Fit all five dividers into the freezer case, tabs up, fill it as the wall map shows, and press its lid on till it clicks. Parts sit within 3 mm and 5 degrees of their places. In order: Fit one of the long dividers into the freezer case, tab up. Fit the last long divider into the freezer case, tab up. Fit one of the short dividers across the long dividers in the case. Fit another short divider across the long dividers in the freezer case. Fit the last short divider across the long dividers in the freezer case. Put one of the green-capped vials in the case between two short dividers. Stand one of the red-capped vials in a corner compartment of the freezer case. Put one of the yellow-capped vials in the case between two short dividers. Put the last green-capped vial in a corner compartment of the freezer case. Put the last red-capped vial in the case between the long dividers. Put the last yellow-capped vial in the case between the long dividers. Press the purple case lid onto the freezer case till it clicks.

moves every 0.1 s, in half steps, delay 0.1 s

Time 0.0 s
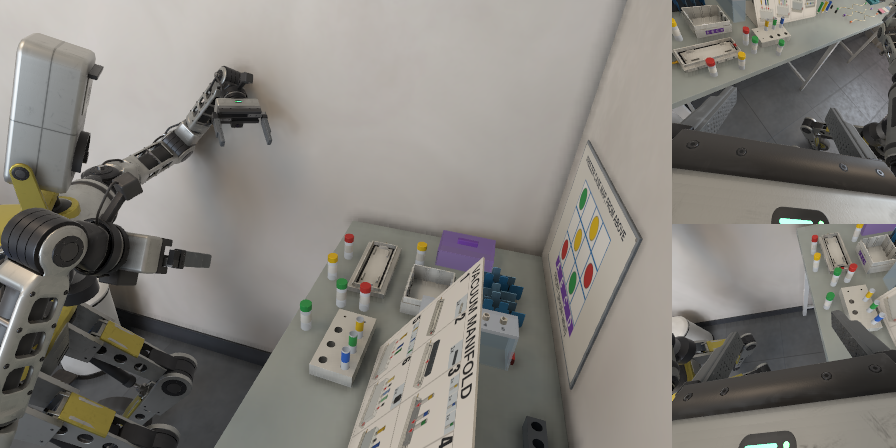C531 R439599388529560575595493469110e398626315 L448597510531553421410490458110e383621565

hold
R500496500 L500496500
R500482500e500482500 L500484500e500482500
R500466500e499466499 L500466500e500466500
R500452500e506458503 L500452500e504456498
R500448500e512456505 L500448500e508454497
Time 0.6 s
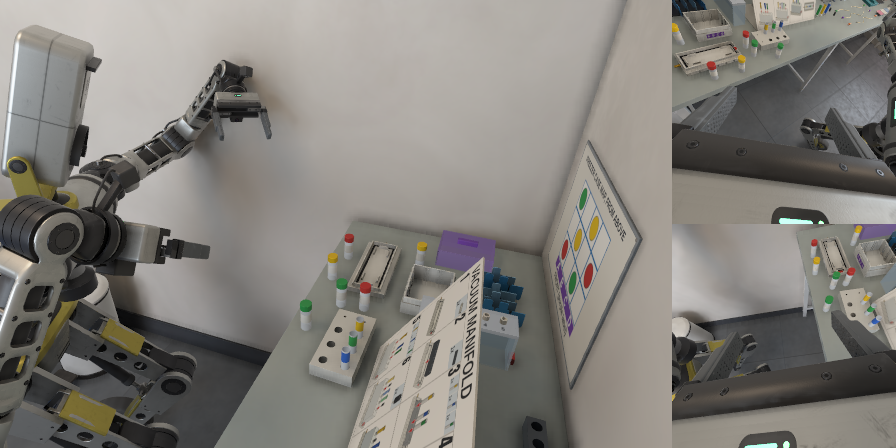C531 R439594388529560575595493469110e399622316 L448592510531553421410490458110e384617565

R500454500e506456503 L500454500e504456498
R500466500e499464499 L500464500e500464500
R500470500e499470499 L500470500e499468501
R500466500e500466500 L500466500e500466500
R500466500e499466499 L500468500e499466501
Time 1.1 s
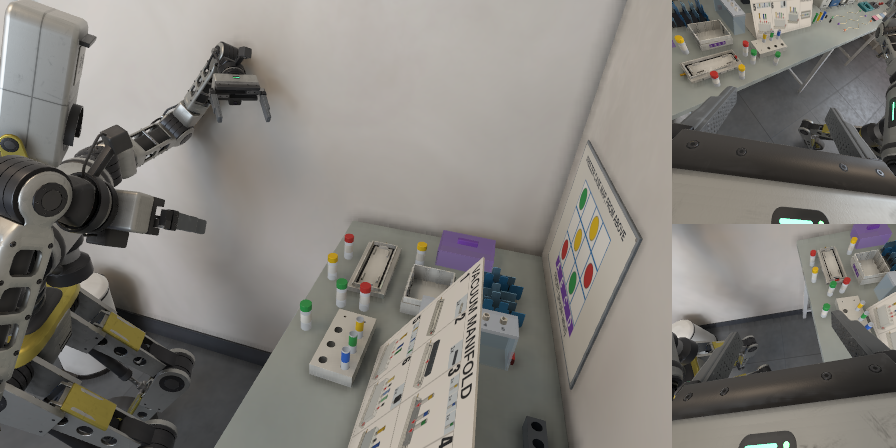C531 R439583388529560575595493469110e400612316 L448581510531553421410490458110e385607564

R500466500e499464499 L500466500e499466501
R500472500e493466496 L500472500e494466503
R500484500e487476494 L500484500e492476503
hold
hold
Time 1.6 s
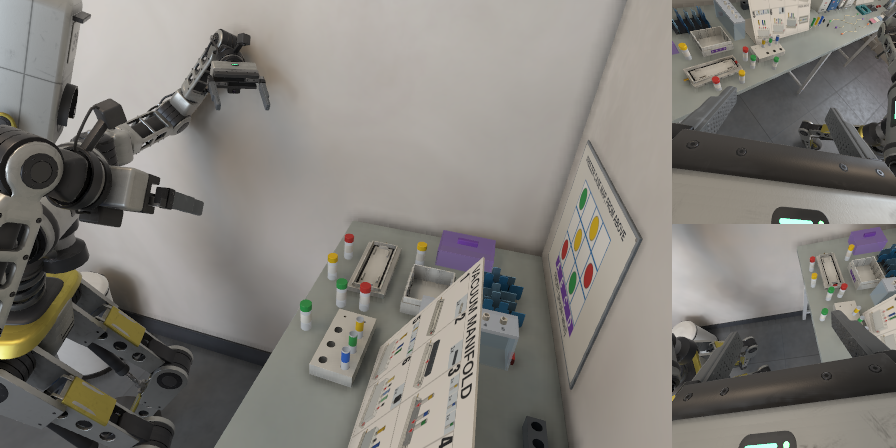C531 R439576388529560575595493469110e399603315 L448574510531553421410490458110e383598565

hold
hold
L496498478501494499500
L494500454503488497500
L491500430506484497500
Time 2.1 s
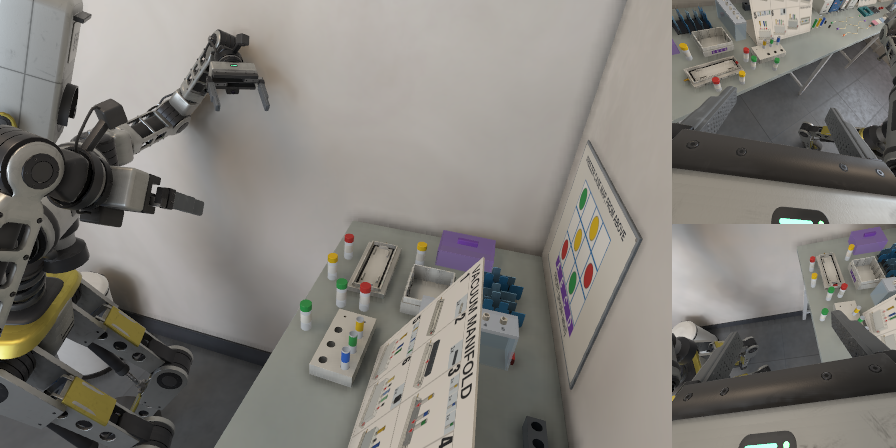C531 R440576388529560575595493469110e398603315 L447574507533553422411491455110e383598565

L490502416506480497500
L490502407506478497500
L490500407506478497500
L489500409506478497500
L487502413506478497500
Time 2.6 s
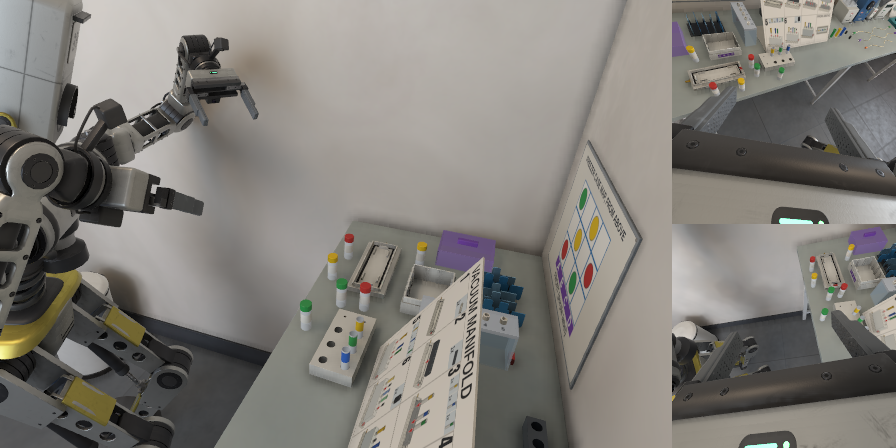C531 R439576388529560575595493469110e398603315 L445575484549556433421497439110e387595563

L490500431504482496500
L493500451503488497500
L497500476
L500500492500498500500
L500500500
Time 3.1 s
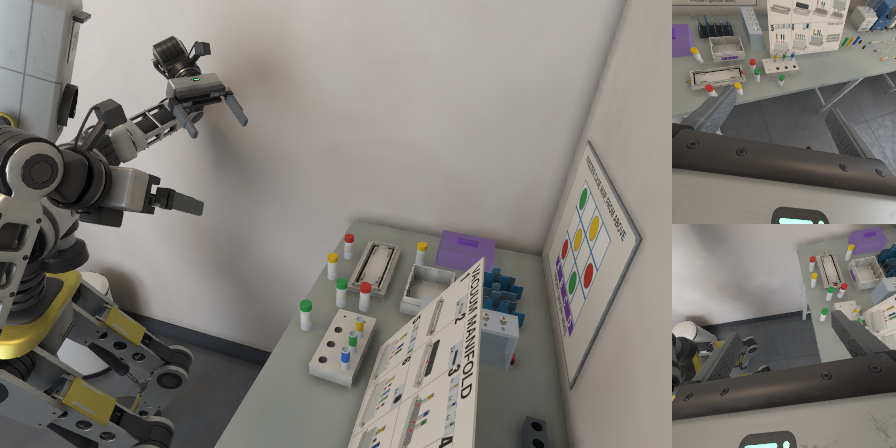C531 R439576388529560575595493469110e398603315 L443575470558557441428500430110e397589557

hold
B500500499
B500500490
B500500474
B500500456
R500500497 L500500497 B500500443
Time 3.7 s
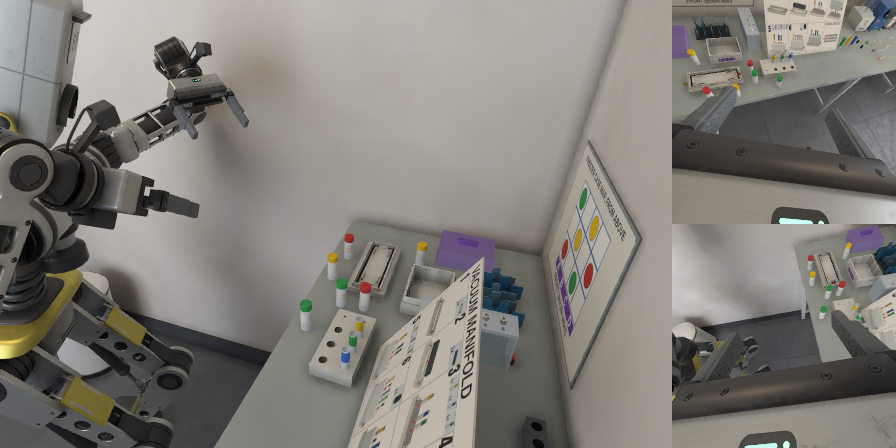C531 R438576385531560574594493466110e394603314 L444575467556557439426500432110e401589556

B500500437
R499500499 B500500438
B500500446
B500500459
B500500477
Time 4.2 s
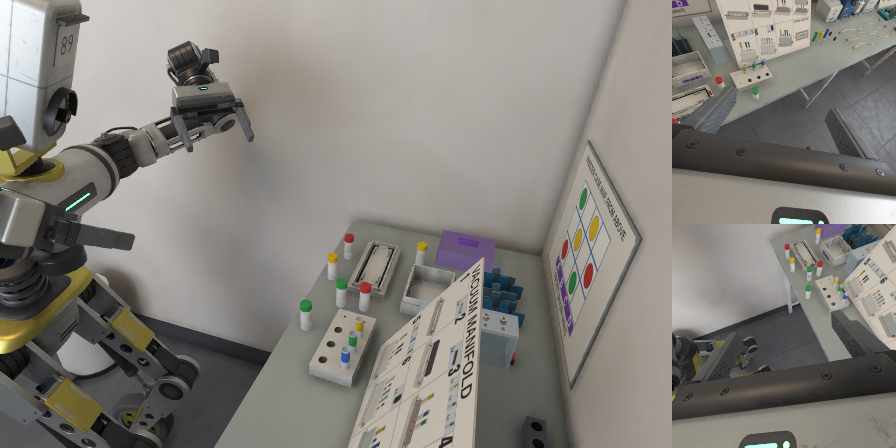C531 R424576368546560566584493447110e366603307 L448575446541557429414500450110e425589542

B503500492
R503500503 L500500503 B512500497
B525500494
B538500488
B549499484
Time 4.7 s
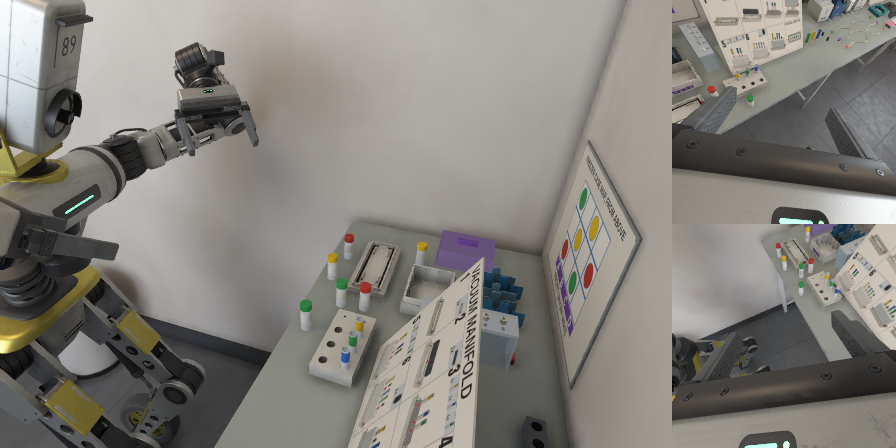C531 R425576363550560563582493443110e365603306 L452575441538557427411501454110e435589537

B557499482
B562499481
B564499480
B563499479
R499500499 B559499481
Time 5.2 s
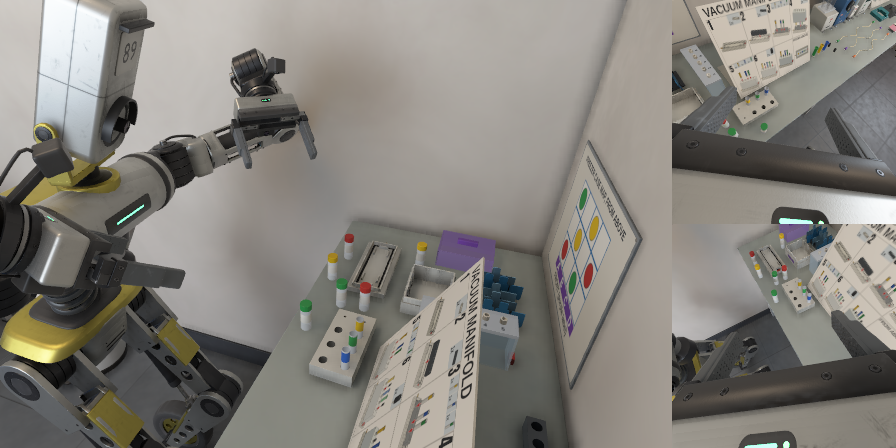C531 R450576351554560560578493437110e386603298 L482575427533557425408500460110e471589524

B552499483
B543499486
B531499490
B518500495
hold
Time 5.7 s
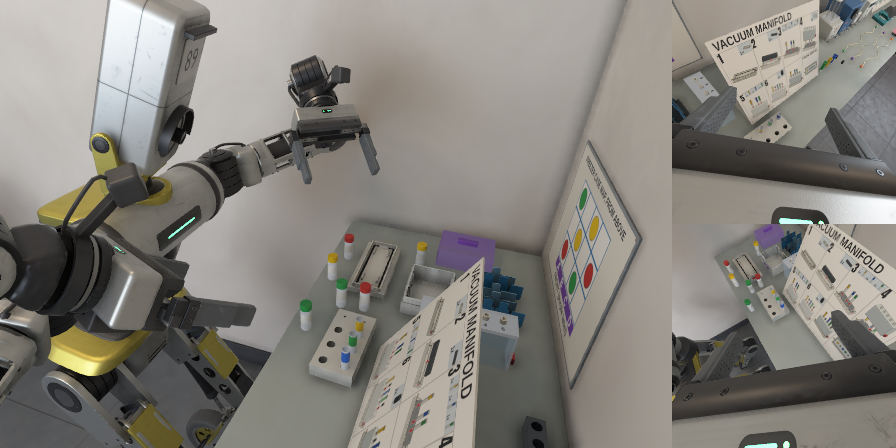C531 R470576339557560557574493433110e402603290 L507575413528557423406500466110e501589511

R497498503
hold
hold
hold
hold
